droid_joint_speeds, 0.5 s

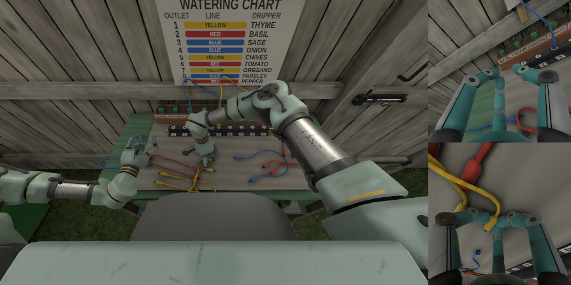R joints 88 -6 -126 74 -102 77 -121, 470 28 11, -5 -16 -99, 100 -6 -4, 8, tips 0 -26 132, 5 -1 131, -5 -1 131. L joints 63 63 -120 132 -16 -100 -123, 479 296 162, 99 0 -10, 0 -100 0, 17, tips 0 34 147, 8 -4 147, -6 -3 146. Torso joints 429. Base. Head 0 53. Camera 100 3 636, 60 0 -80, 0 -100 0

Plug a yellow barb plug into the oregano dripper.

[0.27, 0.54, 0.29, 0.55, 0.22, -0.07, -0.14, 0.88, 0.000, 0.007, -0.007, -0.004, -0.002, -0.002, 0.005, -0.005, -0.008, 0.00, 0.00, 0.00, 0.00, 0.00, 0.00, 0.00, 0.89, 0.000, 0.000, 0.000, 0.000, 0.000, 0.000, 0.000, 0.000, 0.000, 0.000, 0.000, 0.000, 0.000, 0.00, 0.00]
